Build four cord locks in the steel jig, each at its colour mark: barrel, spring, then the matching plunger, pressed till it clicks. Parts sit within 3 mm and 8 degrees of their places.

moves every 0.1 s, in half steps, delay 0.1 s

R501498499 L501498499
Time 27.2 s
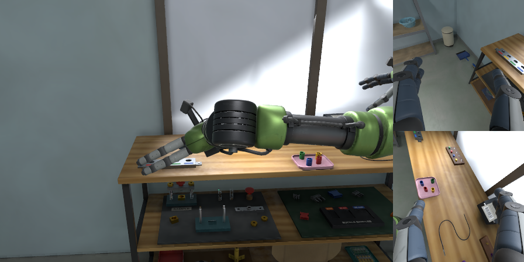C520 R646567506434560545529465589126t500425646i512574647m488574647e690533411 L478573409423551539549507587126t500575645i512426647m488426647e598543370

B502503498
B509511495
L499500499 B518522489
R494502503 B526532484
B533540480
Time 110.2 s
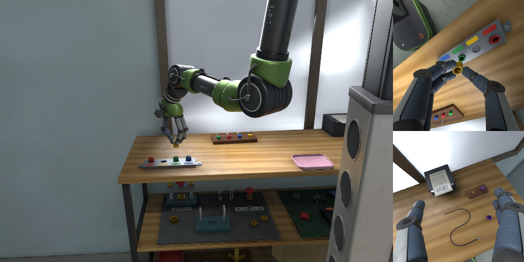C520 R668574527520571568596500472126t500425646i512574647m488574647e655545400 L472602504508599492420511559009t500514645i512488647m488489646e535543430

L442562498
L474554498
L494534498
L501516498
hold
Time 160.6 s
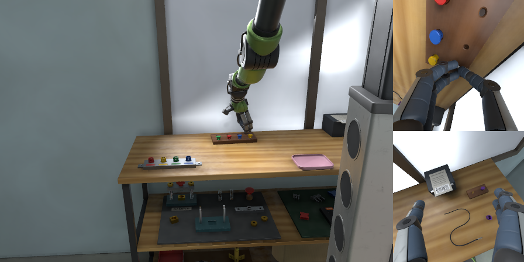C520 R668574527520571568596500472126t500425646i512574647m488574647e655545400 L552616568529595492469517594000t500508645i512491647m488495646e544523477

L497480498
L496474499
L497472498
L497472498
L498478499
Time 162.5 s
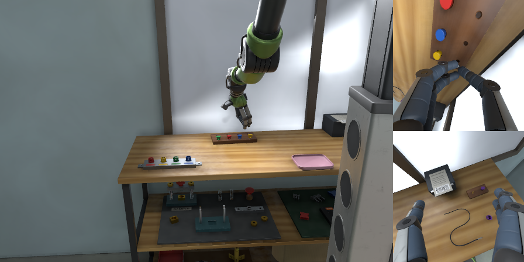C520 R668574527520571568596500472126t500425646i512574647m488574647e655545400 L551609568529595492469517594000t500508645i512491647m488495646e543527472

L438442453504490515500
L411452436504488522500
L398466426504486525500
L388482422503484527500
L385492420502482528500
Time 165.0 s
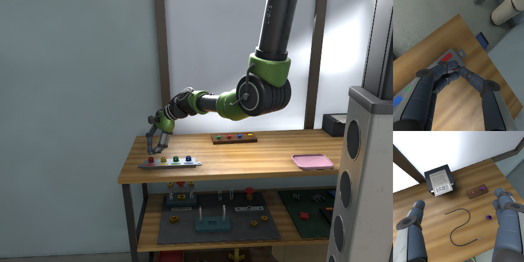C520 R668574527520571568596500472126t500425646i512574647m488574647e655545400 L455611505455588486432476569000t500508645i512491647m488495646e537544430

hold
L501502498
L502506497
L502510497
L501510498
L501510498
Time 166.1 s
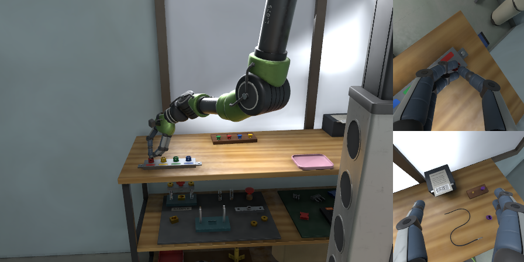C520 R668574527520571568596500472126t500425646i512574647m488574647e655545400 L455613505455588486432476569000t500508645i512491647m488495646e537543431

Lt500501500i500499500
Lt500502500i500498500m500498500
Lt500503500i500497500m500496500
Lt500504500i500496500m500495500
Lt500506500m500493501
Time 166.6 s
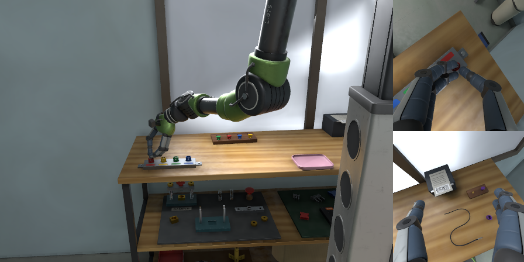C520 R668574527520571568596500472126t500425646i512574647m488574647e655545400 L455613505455588486432476569004t500511645i512488647m488492646e537543431

hold
Lm500496501
hold
hold
Lm500499500
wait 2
L503478500t500504500i500496500m500495500
L508456503501498498500
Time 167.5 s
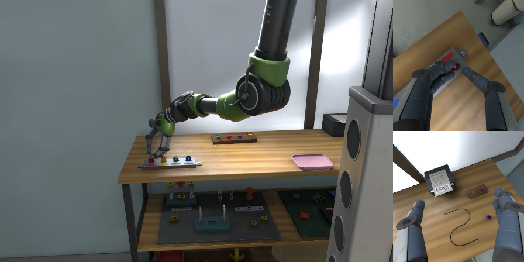C520 R668574527520571568596500472126t500425646i512574647m488574647e655545400 L455613505455588486432476569014t500516645i512485647m488485647e537543430

L529440521502488494500
L557438541504478488500
L582448564506470482500
L600464577509464477500
L608480583510462475500
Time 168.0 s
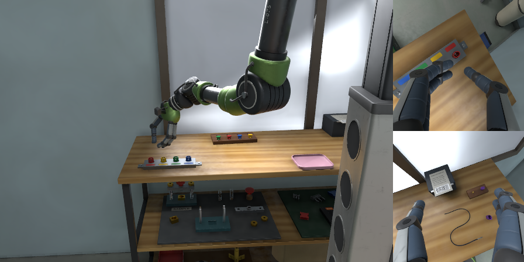C520 R668574527520571568596500472126t500425646i512574647m488574647e655545400 L465602512463592484422480559021t500519645i512482647m488481647e537543436

L612490583510460475500
L612494583513460475500
L612496583515458476500
L612496583516458477500
L612498583516460477500
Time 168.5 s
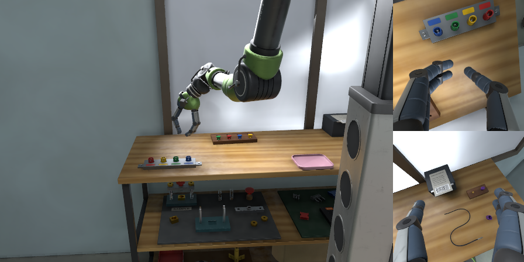C520 R668574527520571568596500472126t500425646i512574647m488574647e655545400 L491601532487598486405492529021t500519645i512482647m488481647e537538452

L611502582517460480500
L609512581518462481500
L601526572519464484500
L588540563518468486500
L561546542513478489500
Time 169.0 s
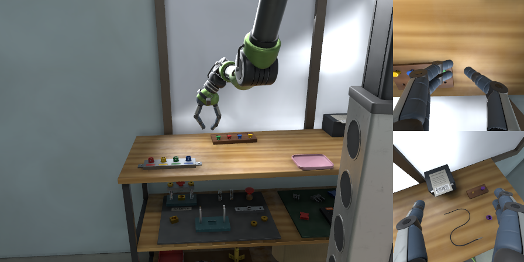C520 R668574527520571568596500472126t500425646i512574647m488574647e655545400 L514605549502600497400502502021t500519645i512482647m488481647e540531466

L535546523507488493500
L514532508
L504514501501498498500
hold
hold
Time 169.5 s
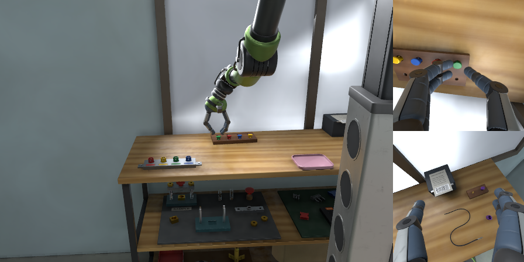C520 R668574527520571568596500472126t500425646i512574647m488574647e655545400 L519612553505600500400505496021t500519645i512482647m488481647e541528471

hold
L500508497
L500518497
L500526497
L500524497
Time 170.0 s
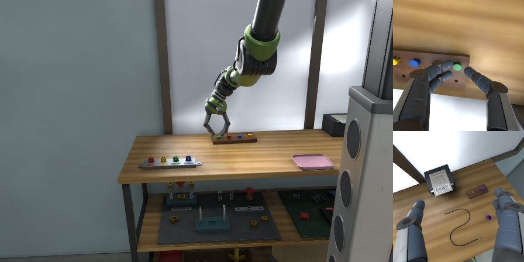C520 R668574527520571568596500472126t500425646i512574647m488574647e655545400 L518615553505600500400505496021t500519645i512482647m488481647e541527472

L500516497
hold
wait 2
Lt500496500i500505500m500504500
Lt500495500i500506500m500505500
Lt500495500m500505500
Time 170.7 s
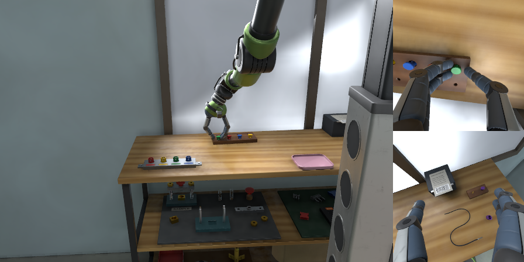C520 R668574527520571568596500472126t500425646i512574647m488574647e655545400 L518616553505600500400505496017t500518645i512484647m488483647e540526474

Lt500495500i500506500m500505500
Lt500499500i500506500m500505500
Lt500498499i500502499m500502499
hold
hold
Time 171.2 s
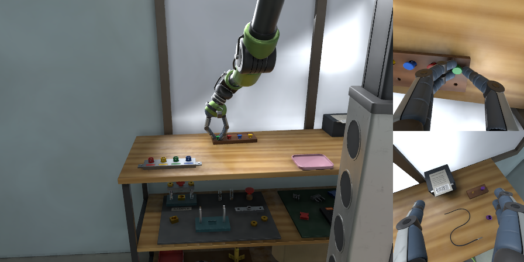C520 R668574527520571568596500472126t500425646i512574647m488574647e655545400 L518616553505600500400505496011t500515646i512488647m488487647e540526474

hold
hold
L501478498
L501456496502500501500
L489432485510500503500
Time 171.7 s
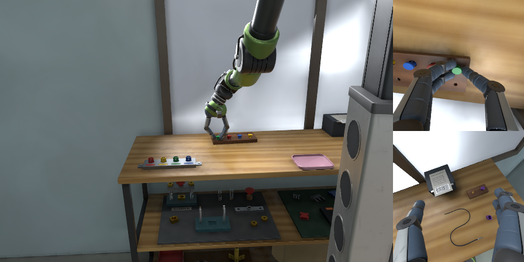C520 R668574527520571568596500472126t500425646i512574647m488574647e655545400 L518615553505600500400505496011t500515645i512487647m488486647e541527472

L477420466518500506500
L459430444530502509500
L445446426537502514500
L431466408540502516500
L422478399538500520500
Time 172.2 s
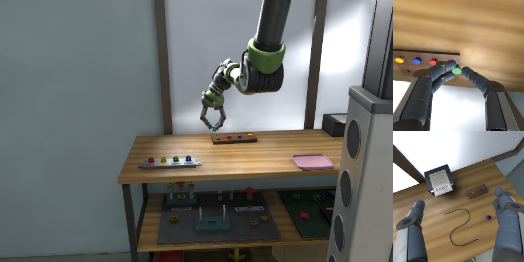C520 R668574527520571568596500472126t500425646i512574647m488574647e655545400 L510601542498598521400499498011t500515645i512487647m488486647e541540446

L416488395526500519500
L411494394513500519500
L410498396496500512500
L412504397479502505500
L414508404469502495500
